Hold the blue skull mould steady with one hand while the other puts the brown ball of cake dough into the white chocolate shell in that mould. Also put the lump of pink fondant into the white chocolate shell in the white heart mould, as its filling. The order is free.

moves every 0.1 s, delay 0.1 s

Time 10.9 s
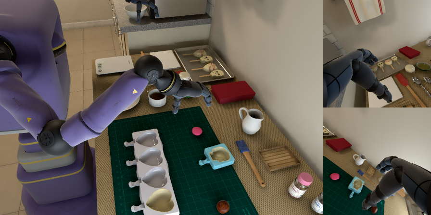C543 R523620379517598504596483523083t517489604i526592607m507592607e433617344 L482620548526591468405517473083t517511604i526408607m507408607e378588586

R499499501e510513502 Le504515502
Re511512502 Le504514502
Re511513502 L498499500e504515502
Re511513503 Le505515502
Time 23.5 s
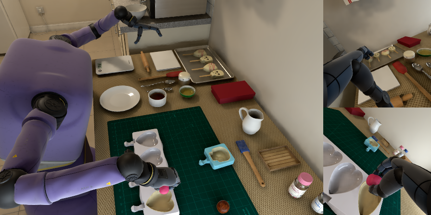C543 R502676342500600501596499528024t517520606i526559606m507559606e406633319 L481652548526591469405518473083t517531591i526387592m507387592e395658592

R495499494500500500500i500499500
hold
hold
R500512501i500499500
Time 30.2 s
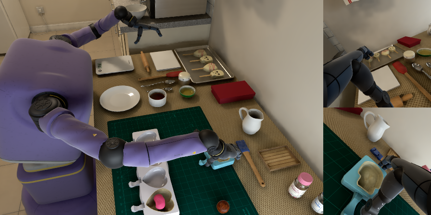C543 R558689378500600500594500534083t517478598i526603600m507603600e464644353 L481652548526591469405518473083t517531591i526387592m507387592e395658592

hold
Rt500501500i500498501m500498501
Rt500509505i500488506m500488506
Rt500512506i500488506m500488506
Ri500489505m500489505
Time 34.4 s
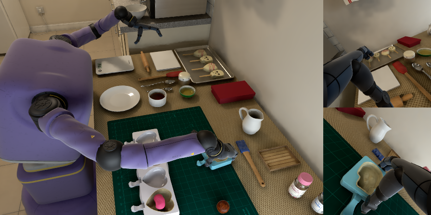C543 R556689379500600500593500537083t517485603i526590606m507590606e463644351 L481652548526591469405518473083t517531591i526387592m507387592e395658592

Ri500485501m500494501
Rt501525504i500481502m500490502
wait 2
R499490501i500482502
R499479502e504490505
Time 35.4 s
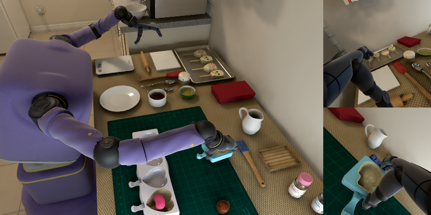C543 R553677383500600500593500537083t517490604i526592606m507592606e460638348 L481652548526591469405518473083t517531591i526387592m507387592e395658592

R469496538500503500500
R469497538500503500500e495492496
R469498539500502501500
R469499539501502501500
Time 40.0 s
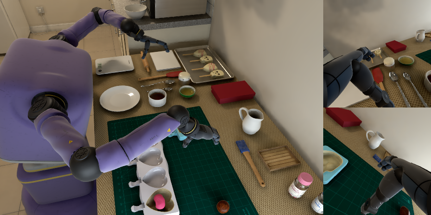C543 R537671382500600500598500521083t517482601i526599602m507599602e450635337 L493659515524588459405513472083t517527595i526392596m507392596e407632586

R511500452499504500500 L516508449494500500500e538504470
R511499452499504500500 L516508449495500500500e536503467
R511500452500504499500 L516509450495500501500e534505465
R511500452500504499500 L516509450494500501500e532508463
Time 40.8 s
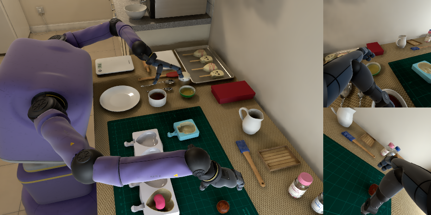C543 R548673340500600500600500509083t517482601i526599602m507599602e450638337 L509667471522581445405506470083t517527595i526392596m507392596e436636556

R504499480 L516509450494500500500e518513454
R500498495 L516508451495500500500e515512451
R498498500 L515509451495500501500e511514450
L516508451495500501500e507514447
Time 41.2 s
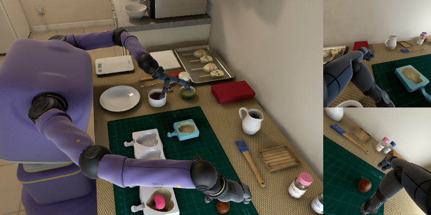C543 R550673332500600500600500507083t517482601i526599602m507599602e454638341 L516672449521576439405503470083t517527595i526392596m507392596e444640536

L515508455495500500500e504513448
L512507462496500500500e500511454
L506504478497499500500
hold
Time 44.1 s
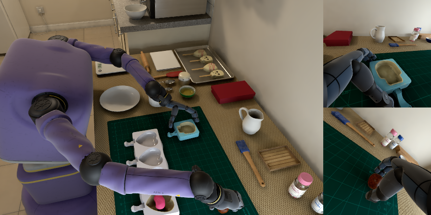C543 R550688334500600500600500507052t517506606i526574607m507574607e453644340 L524688424521572434405500470083t517520600i526400602m507400602e445654506

Li500512504m500512504
Rt500502500 Lt500493503i500503501m500499500
Rt500502500 Lt500496501i500499500m500499500
Rt500503500i500499500m500499500 Lt500492502i500502501m500500501
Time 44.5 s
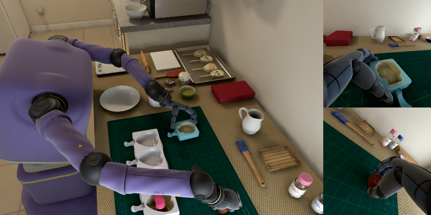C543 R550688334500600500600500507035t517514606i526564607m507564607e454644340 L524688424521572434405500470083t517513604i526407606m507407606e445654506

Rt500503499i500496499m500497499 Lt500490503i500507502m500504501
Rt500507498i500493498m500495499 Li500508502
Rt501509498i500491498m500494499 Lt500488503i500512501m500509501
Rt500507499i500493499 Lm500508501
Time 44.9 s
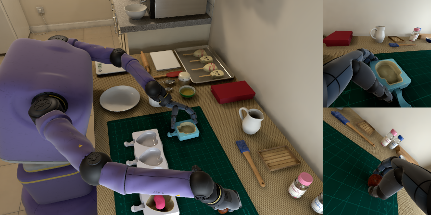C543 R550688334500600500600500507026t517519605i526560606m507560606e454644340 L524688424521572434405500470083t517511604i526408606m507408606e445654506

R498492501t500503500i500496500m500498500
R498481501
R498470503t500501500m500499500
R497462507t500501500e502484505
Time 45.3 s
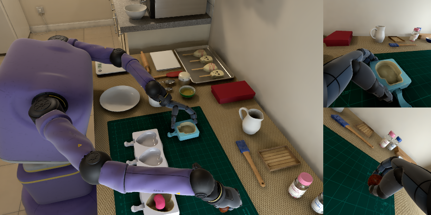C543 R550684334500600500600500507023t517520605i526558606m507558606e454643340 L524688424521572434405500470083t517511604i526409606m507409606e445654506

R494464518501498500500t500500501i500499500
R489475533503495500500i500499500
R486488544504493501500t500501500
R486495548504493501500i500498500m500499500
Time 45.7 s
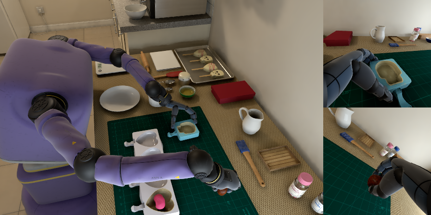C543 R548672344499600503599500511024t517519606i526558606m507558606e451638339 L524688424521572434405500470083t517511604i526409606m507409606e445654506

R486498550504493501500
R485500550505493501500e500500499
R485500550505493502500i500499500e500499501
R486500549504493501500e503499503
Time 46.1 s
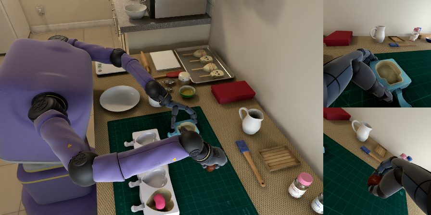C543 R542672365497600509598501522023t517519606i526557606m507557606e448638336 L524688424521572434405500470083t517511604i526409606m507409606e445654506

R486501549504493501500e506500505
R486500549505493501500e507500506
R486500550505493501500e509500508
R486500550504493501500e511498510
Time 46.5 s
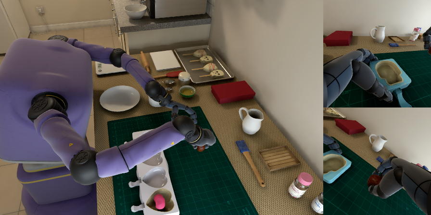C543 R536673386494599515595501532022t517519606i526557606m507557606e449638337 L524688424521572434405500470083t517511604i526409606m507409606e445654506

R485499550504493501500
R486500549505493502500
R487500546505493502500
R487500543504494501500 Lt498488503i500510502
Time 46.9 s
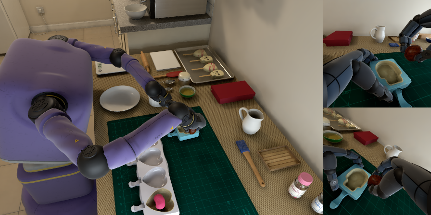C543 R530674407490597520591501541022t517519606i526557606m507557606e453637341 L524688424521572434405500470083t517511604i526409606m507409606e445654506

R490499531503496500500
R495498515
hold
hold
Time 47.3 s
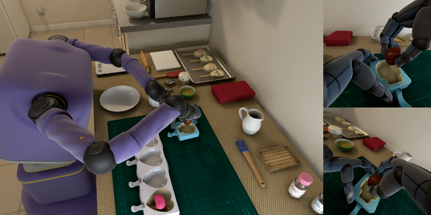C543 R527674418488597523589500546022t517519606i526557606m507557606e457637344 L524688424521572434405500470083t517512604i526409606m507409606e445654506

hold
hold
R499499500
R499499499
R499499499
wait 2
R499508499500499500500
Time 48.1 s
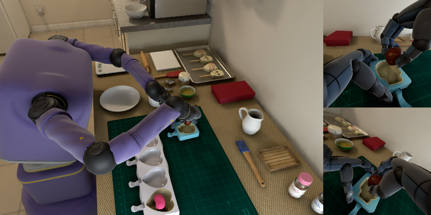C543 R527674418488597523589500546022t517519606i526557606m507557606e457638344 L524688424521572434405500470083t517512604i526409606m507409606e445654506

R500518498
R499520499e503506502
R498516501e502502502
R498512502e503503503
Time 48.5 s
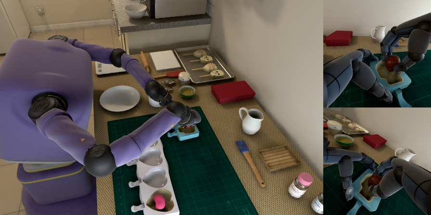C543 R527681417488596523588500547022t517519606i526557606m507557606e457640344 L524688424521572434405500470083t517512604i526409606m507409606e445654506

R498510501
R499506501
hold
hold
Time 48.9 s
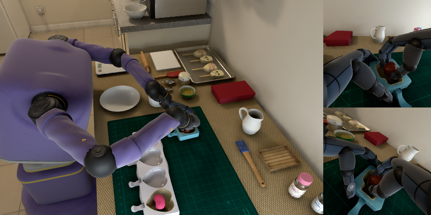C543 R527686417488596523588500547022t517519606i526557606m507557606e457641344 L524688424521572434405500470083t517512604i526409606m507409606e445654506

hold
R498497501t500501500i500500501m500501500
R498494501t500497500i500504500m500504500
R499486501t500495500i500509500m500509500
R499477500499500500500t500494500i500509500m500509500
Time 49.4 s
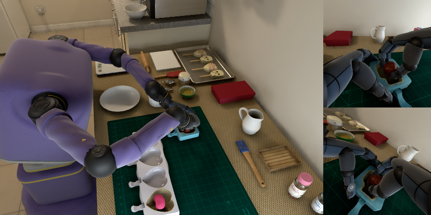C543 R527683417488596523588500547028t517517606i526561606m507561606e457640344 L524688424521572434405500470083t517512604i526409606m507409606e445654506

R499471499497501499500
R500470497495503498500
R500476496492506497500
R500484495488508495500
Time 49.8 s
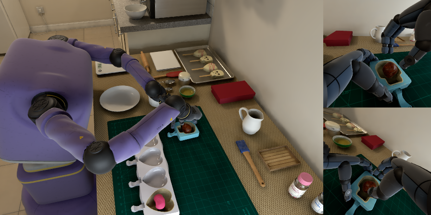C543 R527672416492598517591501542038t517513606i526567606m507567606e457635344 L524688424521572434405500470083t517512604i526409606m507409606e445654506

R501489494486509494500
R501491493487509495500
R500494495492506497500e503491506
hold
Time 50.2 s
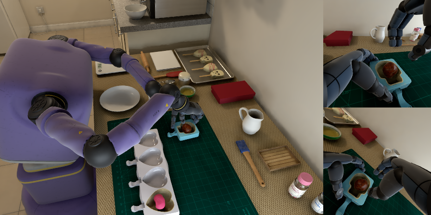C543 R528669413499600501595500532038t517513606i526567606m507567606e457632346 L524688424521572434405500470083t517512604i526409606m507409606e445654506

R499498501
hold
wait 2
R499500501t500489500i500512500m500512500 L498498501t500494502i500505501m500504501
R499502501t500477499i500523500m500523500 L498495501t500499500i500499500m500499500
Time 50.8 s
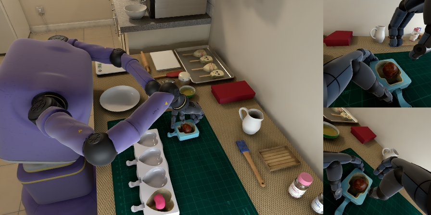C543 R528669413500600500595500531039t517513606i526567607m507567607e457630346 L524688424521572434405500470083t517512604i526409606m507409606e445654506

Rt500470495i500533494m500529496 L496482505t500502499i500498500m500498500e502489505
R498501500t500475492i500526493m500526493 L493469510t500503498i500496499m500496499e503482515
R498507500t500485493 L486466519t500508496i500490494m500489494e504482528
R499516500 L479471524t502511493i500488492m500487492e503485537
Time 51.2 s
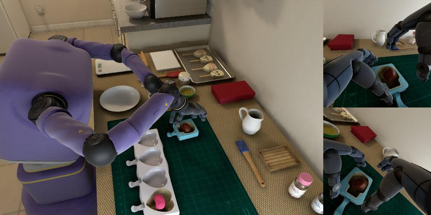C543 R528672412500600500595500531083t517481600i526601601m507601601e457631346 L521679428521572434405500470083t517516602i526404605m507404605e446647513

R499523501t500497498 L473476528m500491493e501487541
R498526500 L468481529e498490542
R498524500 L467484529t498502498e495492541
R499522500 L468485529e493493539
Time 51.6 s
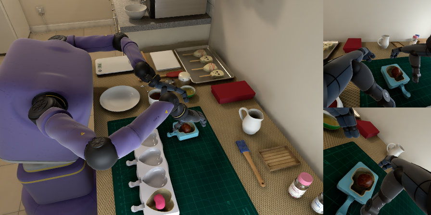C543 R528681412500600500595500531083t517478598i526603600m507603600e458634346 L510671439521572434405500469083t519524597i526395598m507395598e446643527

R499518500 L470486527e493494533
R499513500 L475489522e493495527
R499506500 L485493513
hold
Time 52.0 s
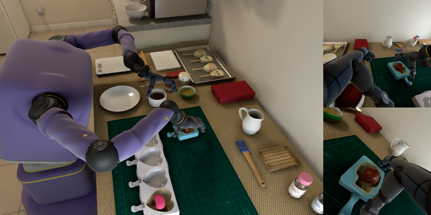C543 R528689412500600500595500531083t517478598i526603600m507603600e458637345 L499666449521572434405500469083t517525596i526395598m507395598e443640542

hold
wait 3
R499497502
L499499500
hold
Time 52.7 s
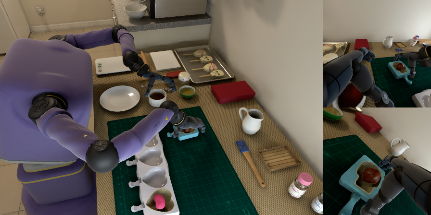C543 R528689412500600500595500531083t517478598i526603600m507603600e458638346 L499666449521572434405499470083t517525596i526395598m507395598e442639543

hold
hold
Rt500508505i500487507m500487507
Rt500511506i500487506m500487506
Ri500487505m500487505
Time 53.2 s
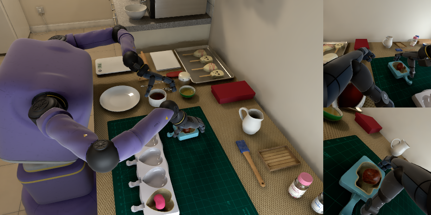C543 R528689413500600500595500531083t517481600i526597604m507597604e458638346 L499666449521572434405499470083t517525596i526395598m507395598e443639543

Rt500507503i500489502m500489502
Ri500501500m500502500
Rt500513504i500496501m500500501
R498499500t501523505i500490502m500497501
R499499500500501499500t501525505i500485502m500493501
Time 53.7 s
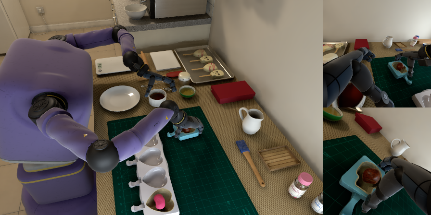C543 R528689413500600500595500531083t516486603i526591606m507591606e458637346 L499666449521572434405499470083t517525596i526395598m507395598e443639543

R499494501i500481502m500490502
R499484501t501524504m500489502
R502474498
R506467491 L498498501500500499500
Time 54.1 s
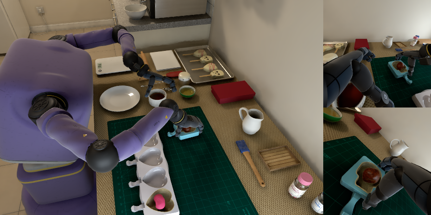C543 R528686412500600500595500530083t516490604i526591607m507591607e458637345 L499667449521572434405499470083t517525596i526395598m507395598e443639543

R514472482500499500500
R524484472e501497502
R529494465e504501504
R531497463e506504506
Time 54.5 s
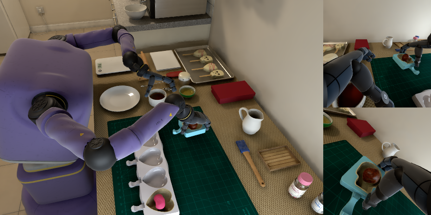C543 R535676405500600500595500531083t517489604i526591607m507591607e457634345 L499667449521572434405500470083t517525596i526395598m507395598e442639543

R530498464500499500500e508505509
R530498464e511504513
R529501465500499499500
R526507468
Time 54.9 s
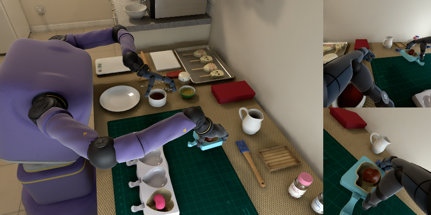C543 R551676387500600500595500532083t517489604i526591607m507591607e461636349 L499667449521572434405500470083t517525596i526395598m507395598e442639543

R519514477
R509520489
R501520497
R498517500
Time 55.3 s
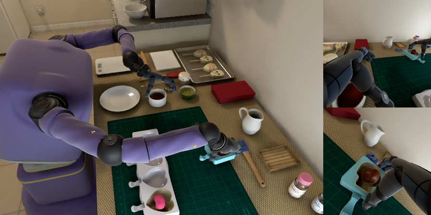C543 R558683379500600500594500533083t517489604i526591607m507591607e464640353 L499667449521572434405500470083t517525596i526395598m507395598e442639543

R498511501
hold
R498500501
hold
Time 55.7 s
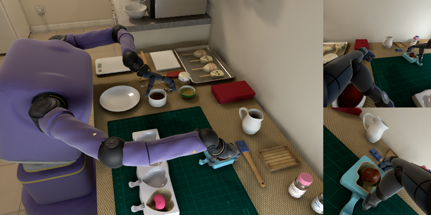C543 R558688379500600500594500533083t516489604i526591607m507591607e464643353 L499666449521572434405500470083t517525596i526395598m507395598e442639543

hold
R498499501t500511503i500491501m500495501
R498496501t500499500i500499500m500499500
R498487501t500498499i500502499m500502499
R497476501t500497498i500504498m500504498 L498498500
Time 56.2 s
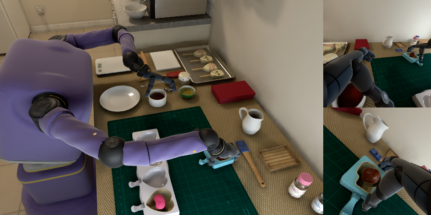C543 R558687379500600500594500533083t516487603i526592606m507592606e464642353 L499667449521572434405500470083t517525596i526395598m507395598e442639543

R494465499t500492496i500511494m500511494e500485501
R490459496t498491495i500510494m500510494
R481457493t499493496
R473459490
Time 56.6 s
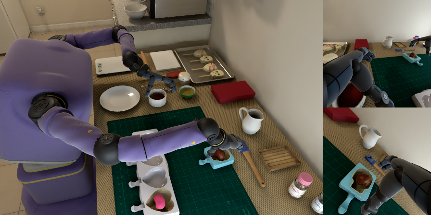C543 R555673377500600500594500533083t515480600i526602601m507602601e462637351 L499666449521572434405500470083t517525596i526395598m507395598e442639543

R471463488t502499499
R475469490
R485482495
R494493499
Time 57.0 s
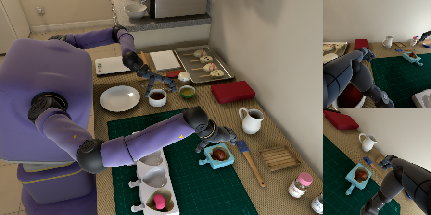C543 R545659372501600500595499533083t517478598i526603600m507603600e454633342 L499667449521572434405500470083t517525596i526395598m507395598e442639543

hold
hold
hold
hold
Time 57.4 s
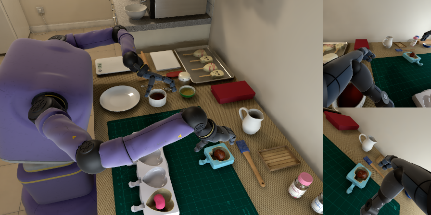C543 R545659372500600500594500533083t517478598i526603600m507603600e453632342 L499667449521572434405500470083t517525596i526395598m507395598e442639543

hold
hold
hold
hold
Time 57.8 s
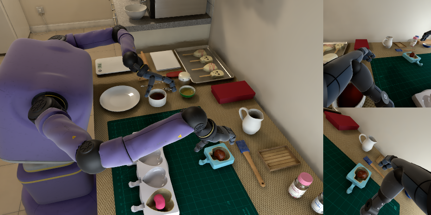C543 R545659372500600500594500533083t517478598i526603600m507603600e453632342 L499667449521572434405500470083t517525596i526395598m507395598e442639543

done
